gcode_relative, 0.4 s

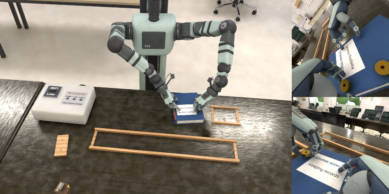R 492 143 44, -3 65 -76, 100 7 2, 34, tips 17 9 105, 14 73 106, 5 37 61, -8 34 54. L 522 265 52, 0 0 -100, -45 89 0, 35, tips 13 -15 104, 20 -63 105, 5 -63 105, -8 -34 55. Base. Camera 1559 -21 1170, -71 -1 -71, -2 100 0

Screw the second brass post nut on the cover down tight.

T1 G91 G1 X0.0 Y0.0 Z0.0 A0.0 B0.0 C0.0 S38.3
T2 G91 G1 X1.3 Y-0.3 Z-0.2 A-0.4 B0.2 C45.2 S30.0
T2 M100 (thumb) -0.1 -4.2 0.0
T2 M100 (index) 0.0 3.5 0.0
T2 M100 (middle) 0.0 3.5 0.1
